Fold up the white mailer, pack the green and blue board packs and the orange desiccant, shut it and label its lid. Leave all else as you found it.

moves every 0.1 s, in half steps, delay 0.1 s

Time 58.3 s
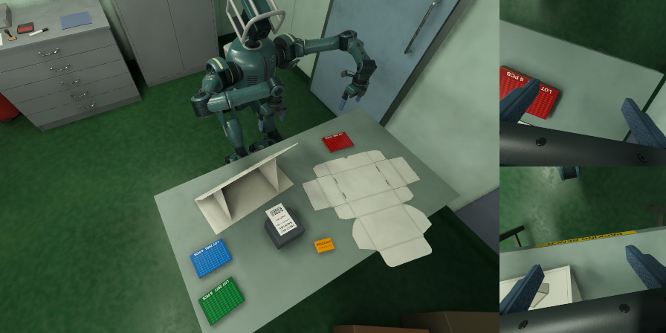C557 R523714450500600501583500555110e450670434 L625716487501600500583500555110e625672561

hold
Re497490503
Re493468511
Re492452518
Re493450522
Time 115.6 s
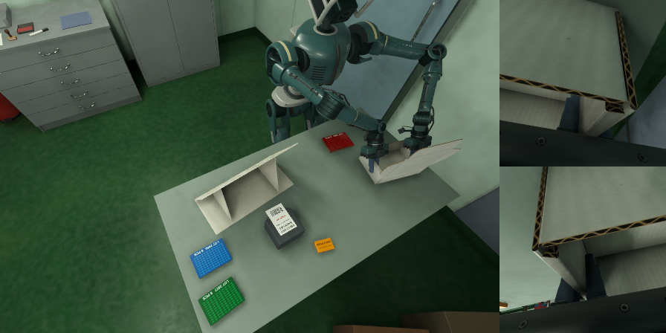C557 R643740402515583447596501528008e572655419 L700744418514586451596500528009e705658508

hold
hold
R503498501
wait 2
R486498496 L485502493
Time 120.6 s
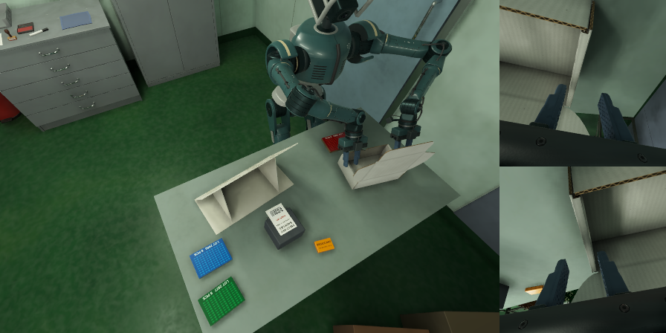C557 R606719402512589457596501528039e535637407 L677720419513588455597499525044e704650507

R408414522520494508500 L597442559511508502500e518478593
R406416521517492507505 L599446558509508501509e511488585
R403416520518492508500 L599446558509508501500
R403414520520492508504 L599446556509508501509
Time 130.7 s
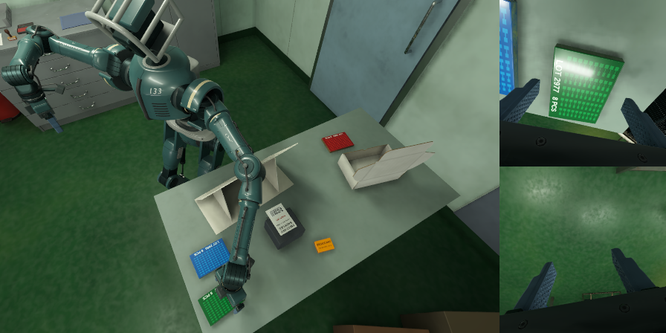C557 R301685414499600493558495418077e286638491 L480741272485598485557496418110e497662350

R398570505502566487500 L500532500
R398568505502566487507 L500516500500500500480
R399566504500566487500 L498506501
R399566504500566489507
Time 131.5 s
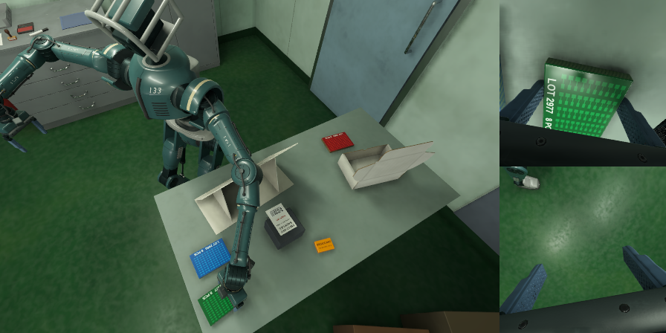C557 R258714416513599491462496407105e283646486 L480747272485598485557496418095e496664349

R415552500499556492500 L497400503e533452516
R434542498500544494500 L493378509500504500500e535450521
R463522496499524496500 L481378524500510500500e540456528
L469384539498514501500e543462531
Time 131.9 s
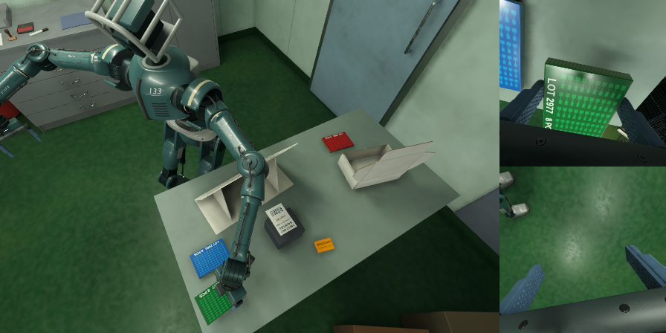C557 R241725417515598486431501428109e282650477 L479726273486598485555496417095e503654354

L459392553499520503500
L453396559501522502500
L450400562500524500500
L450398562500524500500
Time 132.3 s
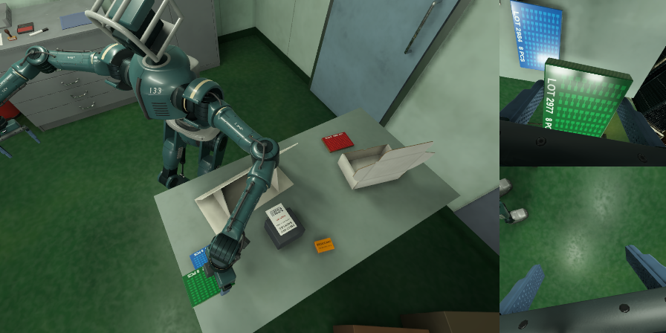C557 R241725417515598485430500428109e282650477 L470703284483598487543496410095e511650360

L450398562501524502500
L449398561501524502500
L450400562501524502500
L448400563500524500500
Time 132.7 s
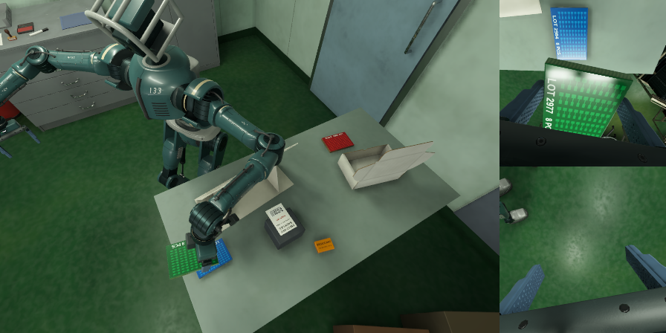C557 R241725416515598485430500428109e282650477 L460682297481598490527495404095e512647362

L446406568500524500500e487472492
L440418575501526502500e487468494
L432454584503526501500
L425488593503524501500
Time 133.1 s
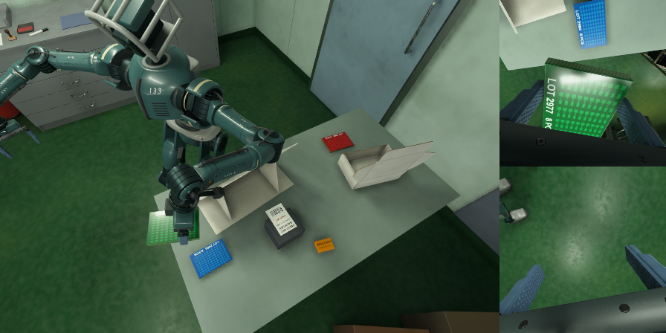C557 R241725416515598485430500428109e282650477 L448664312480598493509495401095e510642361

L422512598501524502500
L420520598501524502500
L420524598502524499500e480486486
L422524596503524501500e476478485
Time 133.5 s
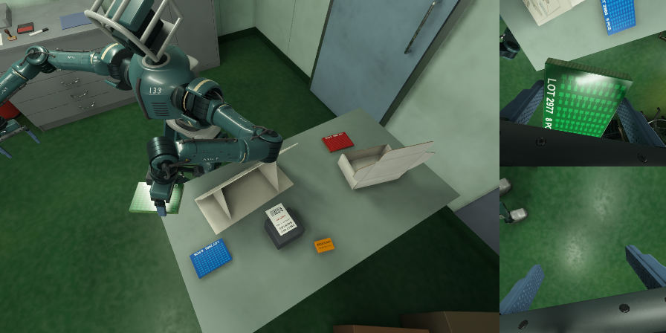C557 R241725416515598485430500428109e282650477 L432667332480598497492495400095e507640359

L434520583501520502500
L451514564501514502500
R500500500 L470508536503508501500
L488502513
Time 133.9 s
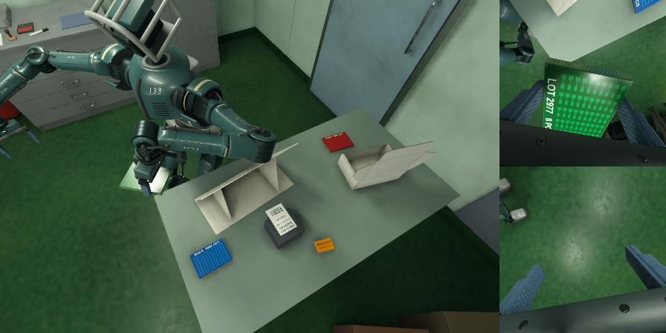C557 R241725416515598485430500428109e282650477 L419671348479598500479495402095e502637356

hold
hold
B499500501
B498502507
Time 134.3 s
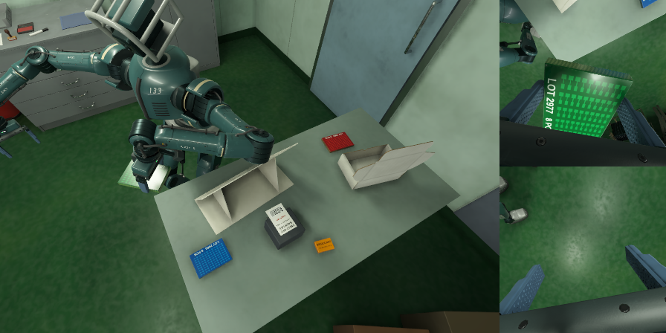C557 R241725416515598485430500428109e282650477 L419671349479598501479496402095e502637356

B496504518
B493507531
B489509544
B486511554
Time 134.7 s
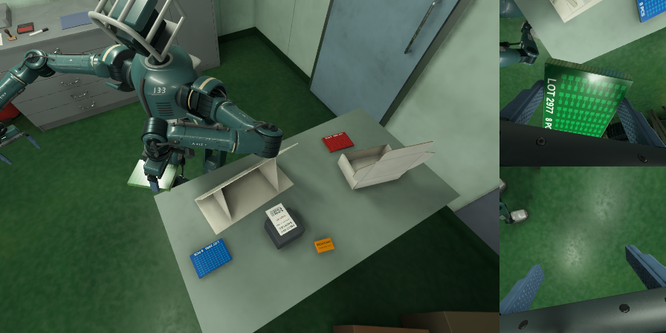C557 R248725403516598487437500423109e285650466 L431671350479598499487496401095e514637365

L503498501499500503500 B484513563
B483514570
B481515575
B481515577
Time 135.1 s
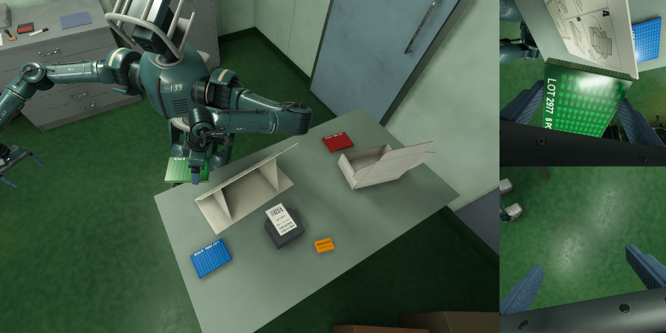C557 R271725374519598491454500411109e294650443 L462671359479598494508496400095e540637391

B481515576
B482515573
B483514568
B484512561
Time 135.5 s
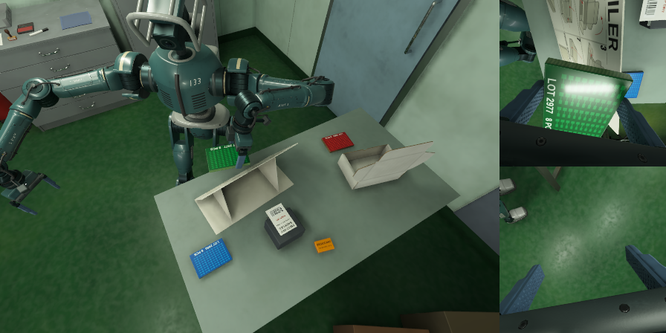C557 R303725348520598495474500403109e309650421 L491671376481598490529496404095e561637423

B487510552
B490509542
B493506530
B496504516
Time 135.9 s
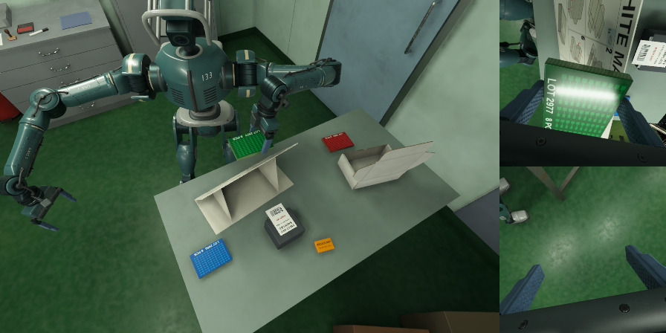C557 R323725337521598497487500401109e321650410 L507671389483598487541496409095e569637445

B499502507
B501503510
B501507523
B500512537
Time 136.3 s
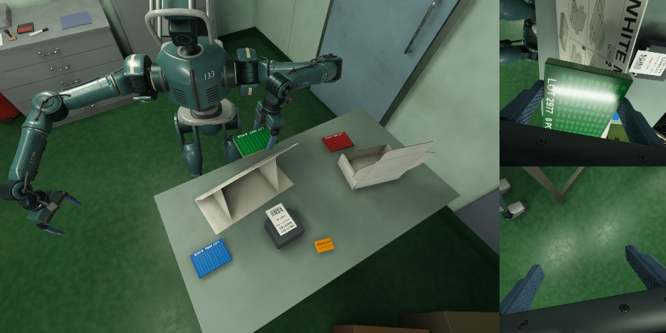C557 R330726332521598498491500400109e325650405 L511671392484598487545495411095e572637450

B500516548
B501519558
B501522566
L500498500 B500524572
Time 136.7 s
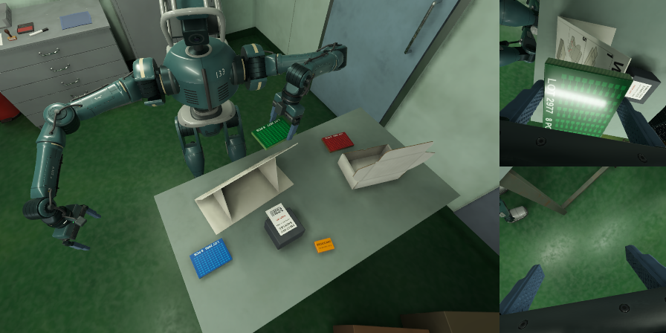C557 R363725317521598502508500400109e346650388 L532671406486598484559495420095e582637474

B500525575
B500525576
B500524575
B500523572
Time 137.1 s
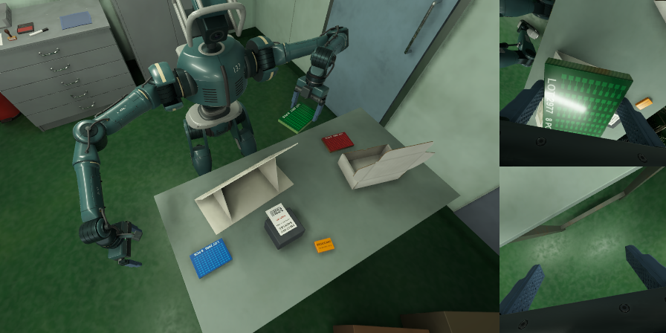C557 R411725306520598507530500405109e378650371 L555671430490598481576496435095e589637508

B501522567
B501519559
B500516549
B500512538
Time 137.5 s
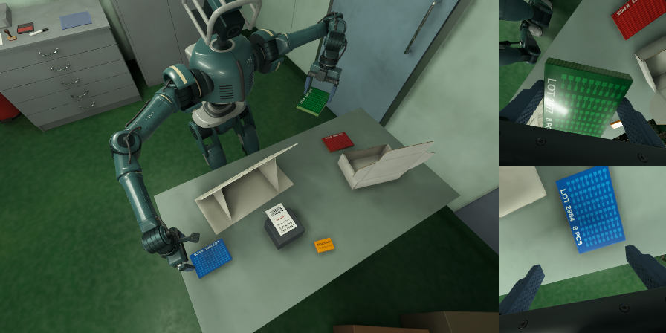C557 R450725304518598510547500412109e406650362 L570671453493598480586496450095e589637535

B500508525
B501504512
hold
hold
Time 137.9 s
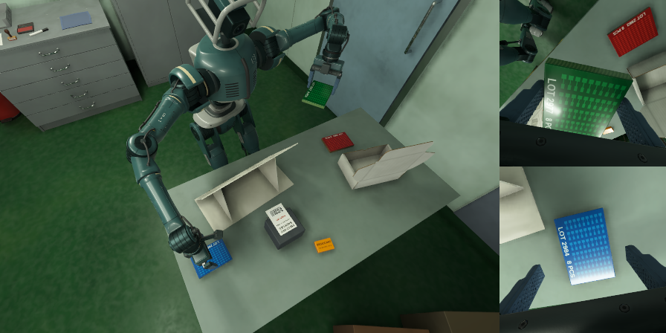C557 R461725305518598511551500414109e413650361 L573671459494598479589496454095e588637542

hold
hold
hold
hold
R500526500 L500528500
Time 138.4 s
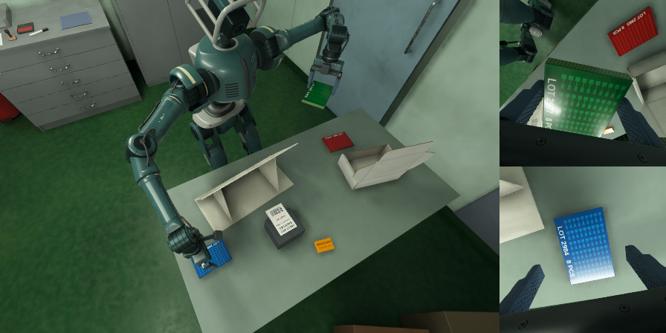C557 R460725305518598511551500414109e413650361 L573671459494598479589496454095e588637542

R502552499 L500562500
R502578499 L500592500
R501588497 L499608498
R502578499 L497618499
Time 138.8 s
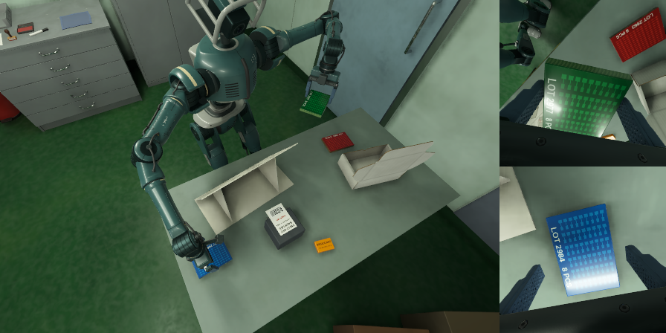C557 R461740305518598511551500414109e418657360 L573690459494598479589495454095e589644544

R502556499 L498616501e502528506
R500532500 L498598501
R500516500498500501480 L498572501
R500506500 L498538501
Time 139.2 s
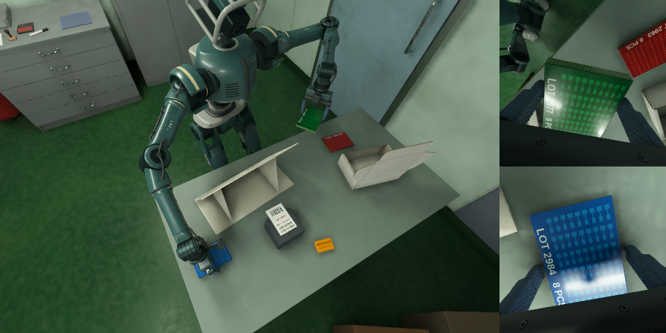C557 R461748305518598511551501414105e420661359 L572711459494598479588495454095e589649543

L500512500
R502506495499500498500
hold
hold
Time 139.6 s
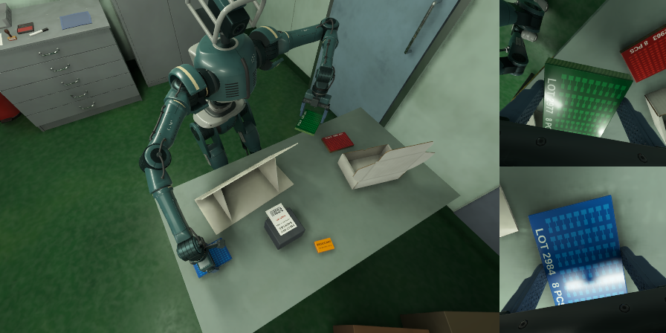C557 R461748305518598511551501414095e421661359 L572713459494598479588495454095e589650543

R501500497499500498492
R501476497
R501444497
R501408502
R499386503
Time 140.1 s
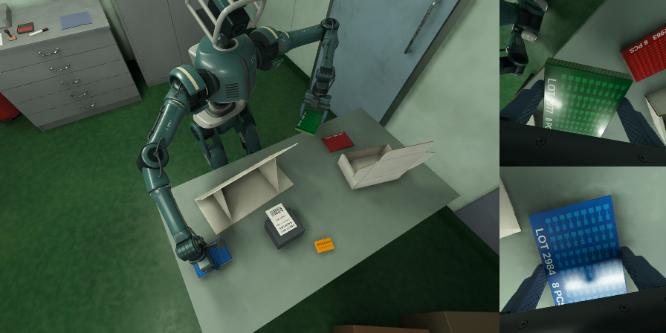C557 R461741305518598511551500414094e417656360 L572713459494598480588496454095e589650543

R500380500
R500380500
R501382502
R501382502
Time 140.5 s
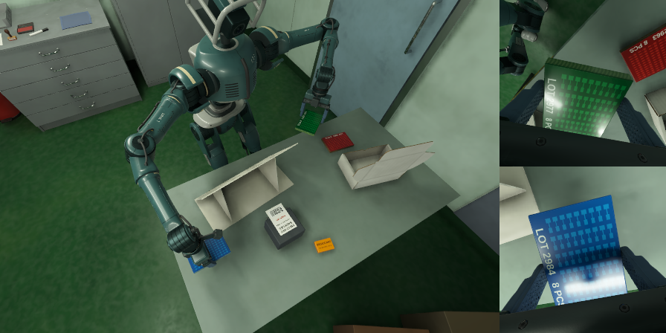C557 R461716305518598510551500414094e411647362 L572713459494598480588495454095e589650543

R499382503
R499382503
R500382500
R500386500
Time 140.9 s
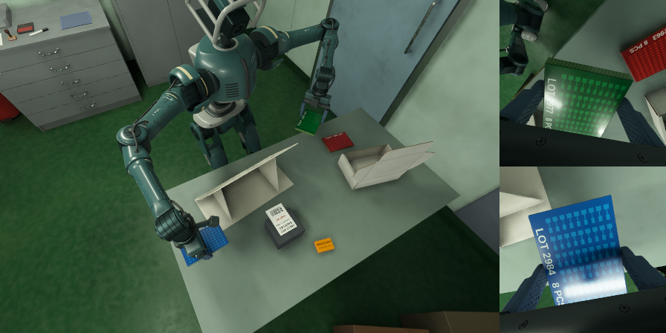C557 R461690305518598510551500414094e412640363 L572713459494598480588495454095e589650543

R501402502e522460503
R501426502e520466503
R501458502
hold
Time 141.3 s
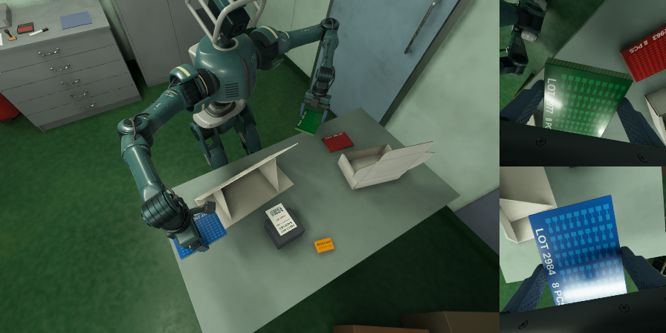C557 R461672305518598510551500414094e415633364 L572713459494598480588495454095e589650543

R500498500
hold
R500498500
B502503505
B504508514
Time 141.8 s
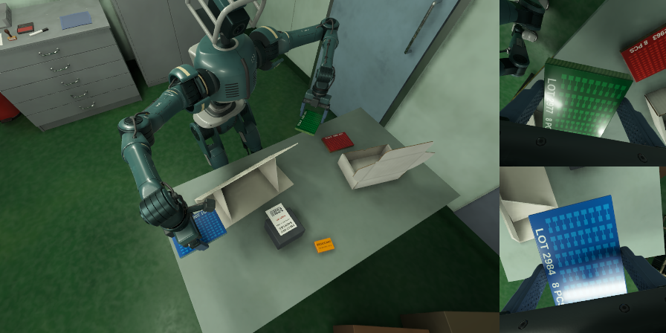C557 R461671305518598511551500414094e417633363 L572713459494598480589495454095e590650544

B507515524
B510520534
B512525542
B513530549
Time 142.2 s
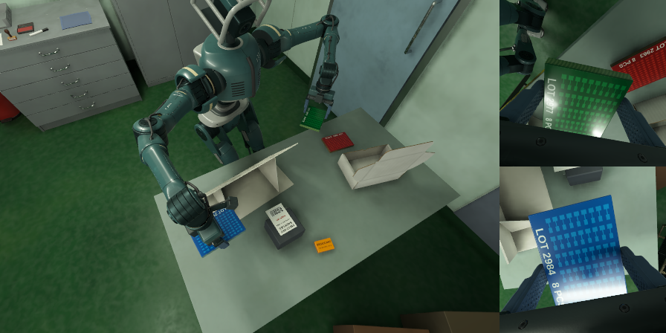C557 R483671307517598512558500418094e437633362 L581713470496598479592495461095e592650558

L500498500 B515534554
B516536558
B517536561
B516536561
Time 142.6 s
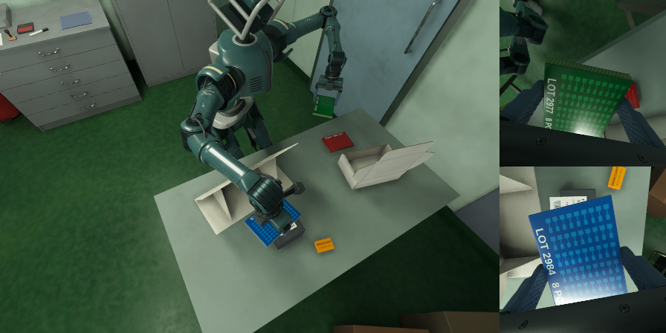C557 R527671318515598515570500429094e473633365 L597713495499598479597496477095e593650584

B516536560
B515535556
B514532552
B513527546
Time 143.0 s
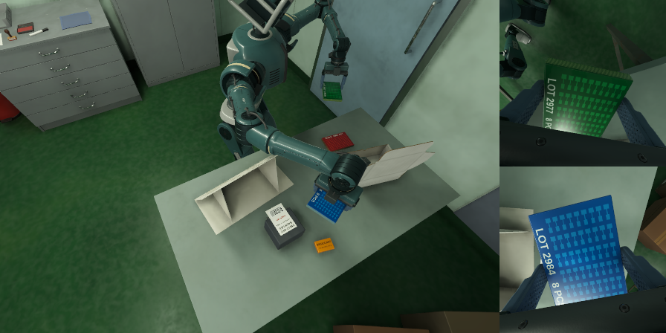C557 R571671337512598517582500442094e509633373 L609713523503598479600496494095e589650610

B511522538
B508517529
B505512519
B503506510
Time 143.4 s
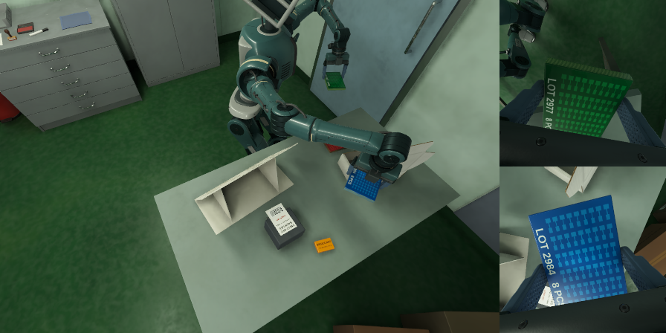C557 R595671352510598518587500451094e527633380 L613713541505598479600496505095e585650624

hold
hold
hold
hold
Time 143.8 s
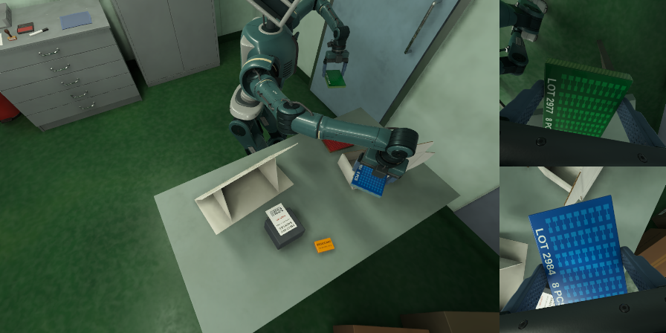C557 R597672353510598518588500452094e528633381 L614713543506598480600495506095e585650624

hold
hold
hold
R495498534500506500500
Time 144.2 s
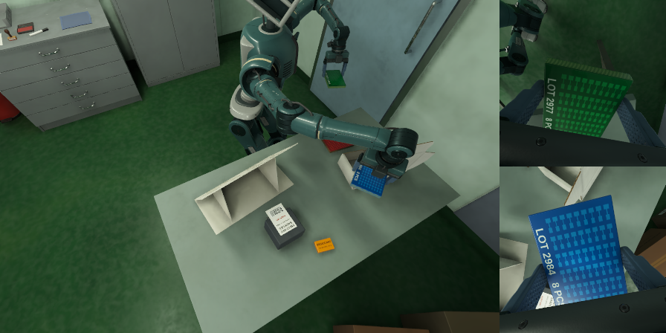C557 R597671354510598518588500452094e528633381 L614713543506598479600495506095e585650624

R491498569500514500500
R487496600500518500500
R485494620502522499500
R483496631502526499500
